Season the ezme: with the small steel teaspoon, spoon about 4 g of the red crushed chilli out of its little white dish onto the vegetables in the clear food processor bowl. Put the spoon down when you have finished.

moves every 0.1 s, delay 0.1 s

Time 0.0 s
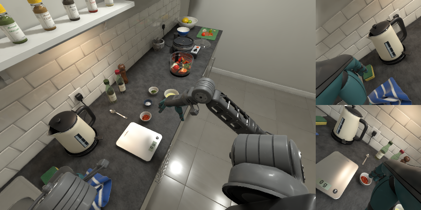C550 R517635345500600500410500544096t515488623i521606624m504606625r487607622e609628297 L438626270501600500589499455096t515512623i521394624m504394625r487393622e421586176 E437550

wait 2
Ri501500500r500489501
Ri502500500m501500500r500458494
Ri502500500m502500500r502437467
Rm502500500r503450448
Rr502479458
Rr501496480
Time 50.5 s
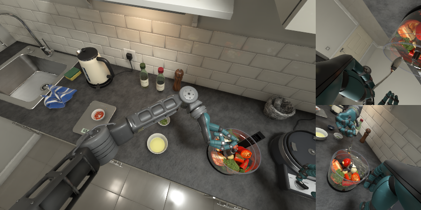C558 R615619250500600500471500596031t515524625i524570626m506570626r490540566e608622157 L566618284591490459533455583000t515460625i523446625m506448625r490457556e453609280 E508558

L481494501508508495500
L472493502509509494500
L464493502510509494500t499490497i500504499m499507497
L454495506510504495500
L447498509508499497500
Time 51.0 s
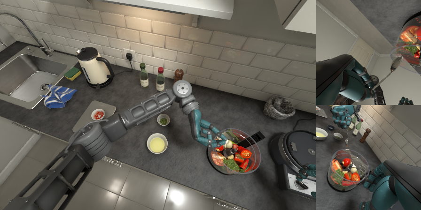C558 R615619250500600500471500596031t515524625i524570626m506570626r490540566e608623157 L552615284583489446538440570000t515460625i524445625m506449625r490457556e441609282 E508558

L439503512505492499500
L434505514503487500500e426506487
L430507515502484501500
L430506516502483502500
L430507516501483502500
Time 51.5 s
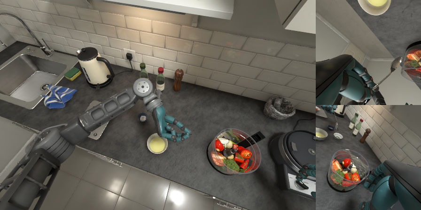C558 R615619250500600500471500596031t515524625i524570626m506570626r490540566e608623157 L523616292591492460525434571000t515460625i524446625m506449625r490457556e411611277 E508558

L430507516501483502500
L430508516501483502500
L431507516501482501500
L431507517502482501500
L431507517502483502500
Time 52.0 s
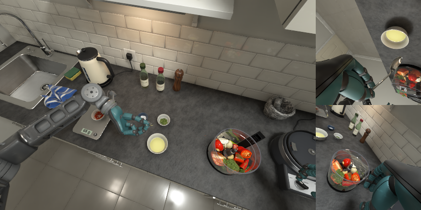C558 R615619250500600500471500596031t515524625i524570626m506570626r490540566e608623157 L483621303600496495501433574000t515460625i524446625m506449625r490457556e373602254 E508558

L433508516501483502500
L437510516500484501500
L442512515499486500500
L447514515498487500500
L452517514496489500500
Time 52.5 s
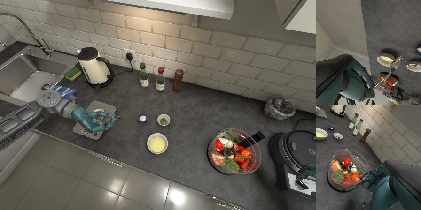C558 R615619250500600500471500596031t515524625i524570626m506570626r490540566e608623157 L449626313597499523482432571000t515460625i524446625m506449625r490457556e360588238 E508558

L456519514496491499500
L460520514495492499500
L462519513495492499500
L468517511496493499500
L474514509497494499500e501502502
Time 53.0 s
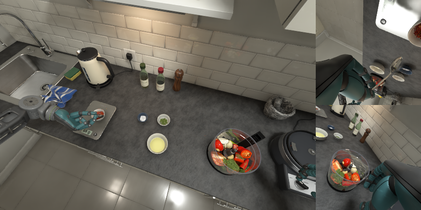C558 R615619250500600500471500596031t515524625i524570626m506570626r490540566e608623157 L427636321592500539469439573000t515460625i524446625m506449625r490457556e359588236 E508558

L483510506497496499500
L488505505
L495503502499499500500
hold
L500500500
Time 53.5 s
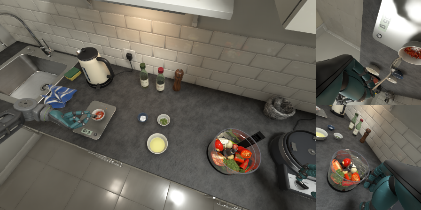C558 R615619250500600500471500596031t515524625i524570626m506570626r490540566e608622157 L420640323590500543465442573000t515460625i524446625m506449625r490457556e360589237 E508558

hold
hold
hold
L498505504500502500500
L498509507500505500500
L499511507
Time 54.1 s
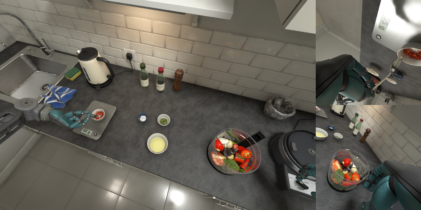C558 R615619250500600500471500596031t515524625i524570626m506570626r490540566e608622157 L420641324591501542467442574000t515460625i524446625m506449625r490457556e361590238 E508558

L500511505
L499512502
L500513500
L500513499
L501512498501500501500
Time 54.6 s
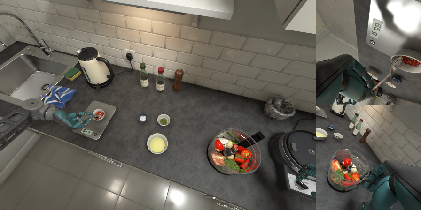C558 R615619250500600500471500596031t515524625i524570626m506570626r490540566e608623157 L420647326592501539468442575000t515460625i524446625m506449625r490457556e364596241 E508558

L501508497505500503500
L501506494509500504500
L501507492513500506500
L502509491516500507500
L503509491518500508500
